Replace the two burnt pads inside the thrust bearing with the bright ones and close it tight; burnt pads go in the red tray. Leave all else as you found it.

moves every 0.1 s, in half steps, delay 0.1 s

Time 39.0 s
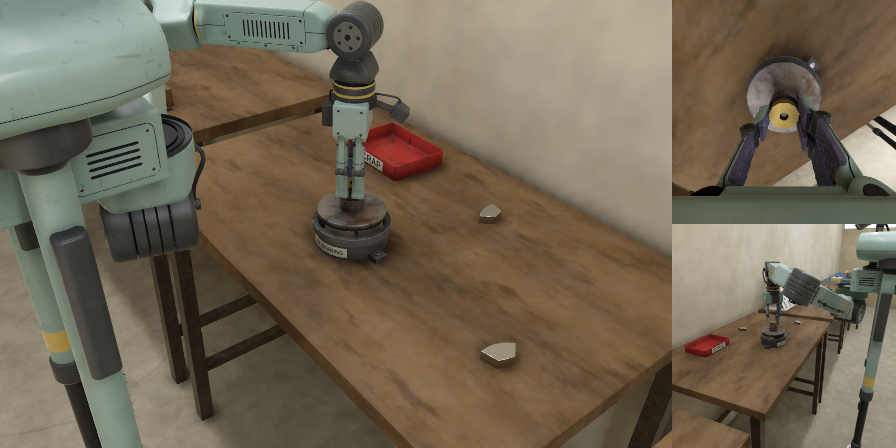C534 R506634481500600500496500400034e419580503

R500496500500376500500e501504502
R501496502500378500500e500496500
R501496502500378500500e500498500
R501496502502380499500e499492496
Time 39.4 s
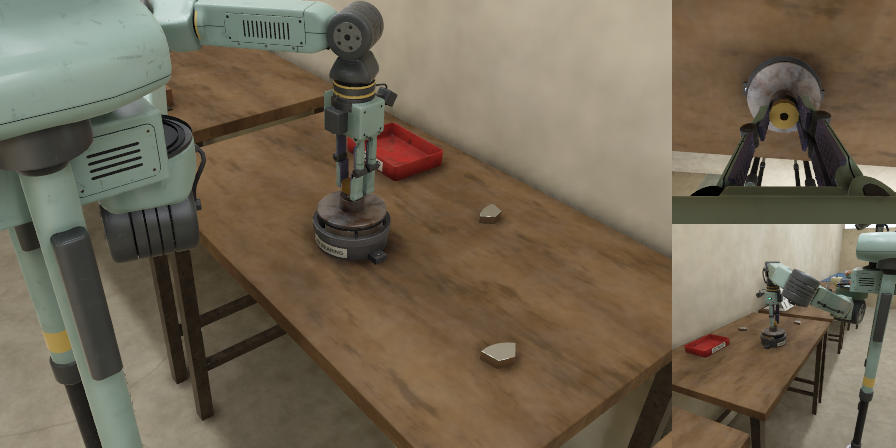C534 R506634481500600500575500434034e419579503

R500496500502380499500e499494496
R498494501500378500500e501504502
R499494502500390500500e499496498
R498494501500408500500e498484492
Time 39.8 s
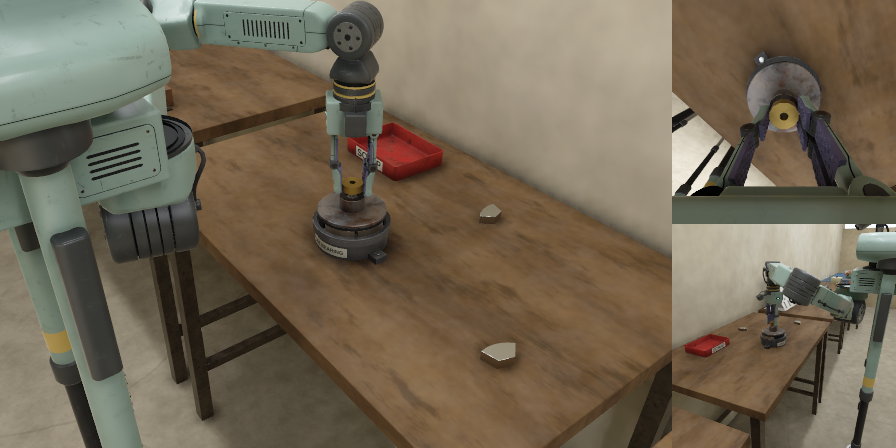C534 R506634481500600500599500516034e419580503

R498494501500440500500e496490495
R500498500500474500500
hold
hold
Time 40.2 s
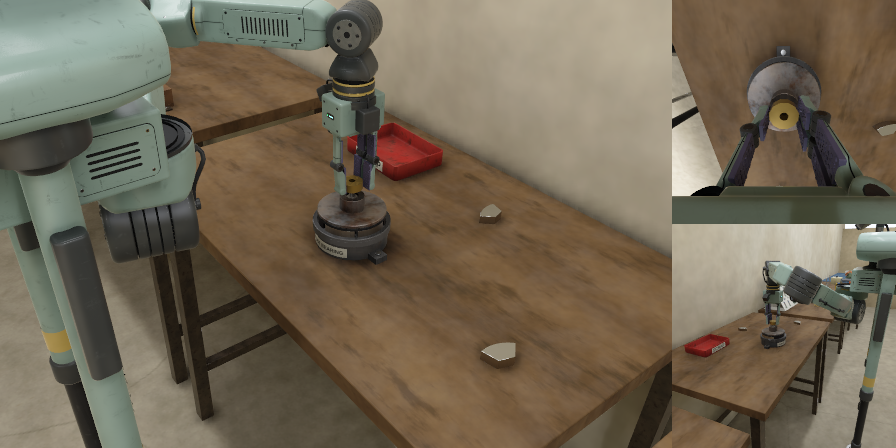C534 R506633481500600500581500558034e418578502

R500492500
R500482500
R500468500
R501460502
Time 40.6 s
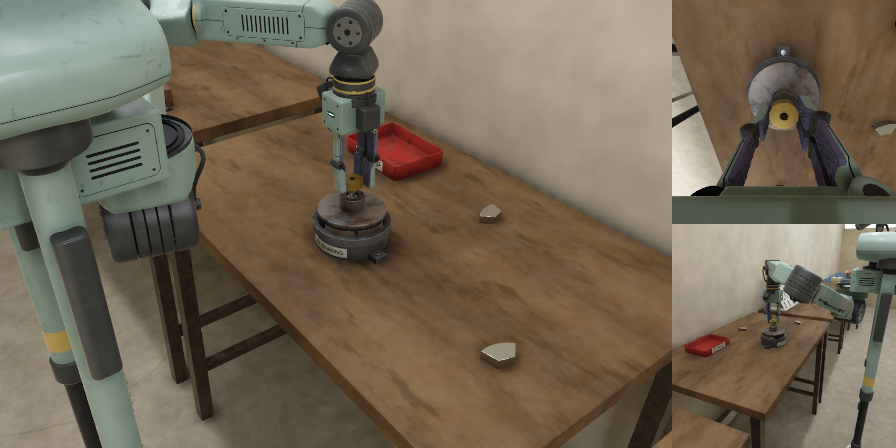C534 R506631481500600500581500558034e418577501

R508456506500510500500e513492500
R515458510501524502500e523502508
R536478523501552502500
R553502537500576500500
